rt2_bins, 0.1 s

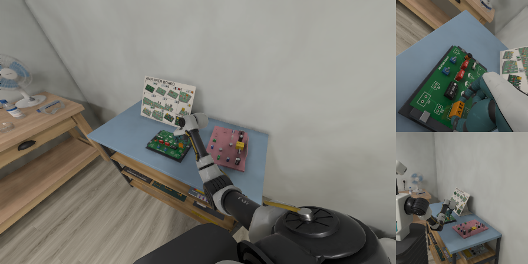R 591 -183 52, -1 0 -100, 77 63 -1, 13, tips 15 27 124, 15 65 125, 6 44 63, -10 42 56, -22 42 51. Base. Head -26 41. Camera 85 -40 636, 65 -33 -68, -43 -90 1

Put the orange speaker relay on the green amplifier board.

0 128 128 127 128 128 128 255 128 128 128 128 128 128 128 128 128 128 128 128 128 128 128 128 128 128 128 128
